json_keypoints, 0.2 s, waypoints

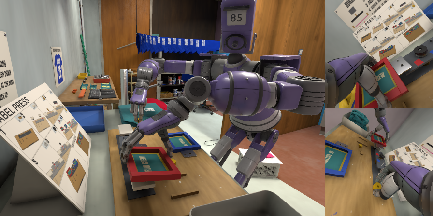R 563 -131 98, 9 1 -100, 66 75 7, 17, tips 16 28 124, 24 61 125, 6 60 125, -10 40 61. L 698 190 116, 15 1 -99, -95 27 -14, 96, tips 16 20 119, 21 -110 122, 4 -109 125, -12 -109 120. Base. Camera 916 589 390, -53 -80 -29, -84 54 3
{"right": {"points": [552.6, -132.2, 217.8, 550.8, -144.7, 97.0, 575.5, -116.8, 99.6], "thumb": [15.5, 28.2, 124.4], "index": [23.8, 60.9, 125.3], "middle": [5.8, 60.3, 125.3], "ring": [-10.0, 40.3, 60.9]}, "left": {"points": [679.9, 189.3, 234.7, 643.0, 206.2, 107.8, 753.3, 174.5, 124.5], "thumb": [16.1, 20.1, 119.1], "index": [21.4, -110.5, 121.5], "middle": [4.2, -109.4, 124.8], "ring": [-12.3, -109.2, 120.5]}, "base": [0.0, 0.0, 0.000]}

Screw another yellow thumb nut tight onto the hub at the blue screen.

{"right": {"points": [553.8, -165.1, 252.6, 568.1, -171.5, 133.1, 584.5, -156.5, 136.4], "thumb": [16.5, 45.2, 118.9], "index": [22.5, 54.2, 123.2], "middle": [5.9, 51.4, 121.5], "ring": [-10.0, 40.8, 58.6]}, "left": {"points": [707.8, 170.4, 239.5, 656.1, 187.7, 117.8, 767.6, 155.9, 121.3], "thumb": [12.6, 5.0, 122.1], "index": [21.3, -94.1, 126.2], "middle": [4.4, -94.6, 126.6], "ring": [-11.8, -102.2, 122.5]}, "base": [-0.1, 0.1, 0.000]}
